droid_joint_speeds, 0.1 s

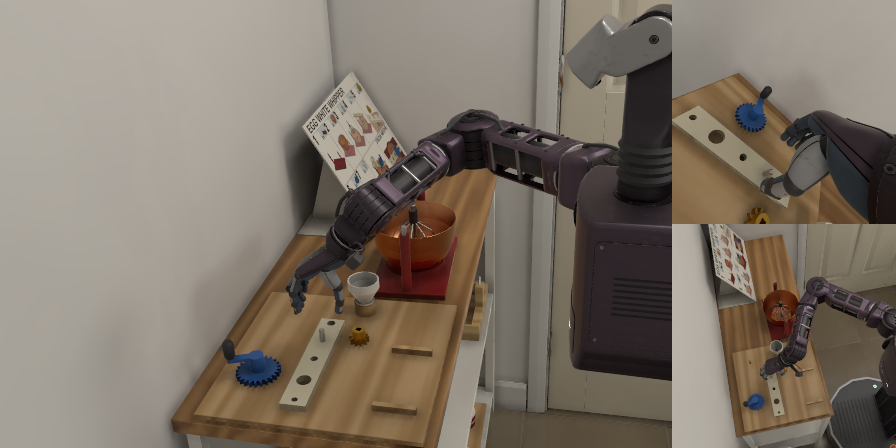R joints 89 45 -98 112 51 -68 72, 532 -117 112, 0 0 -100, 100 7 0, 56, tips 13 5 104, 17 73 106, 3 73 105, -11 74 102, -23 74 92. Torso joints 621. Base. Camera 102 884 806, 32 -84 -45, -94 -31 -9

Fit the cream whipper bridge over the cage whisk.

[-0.30, -0.24, -0.05, -0.21, -0.35, 0.03, 0.25, 0.31, 0.000, 0.000, 0.000, 0.000, 0.000, 0.000, 0.000, 0.000, 0.000, 0.000, 0.000, 0.000, 0.000, 0.000, 0.000, 0.000, 0.000, 0.000, 0.00]
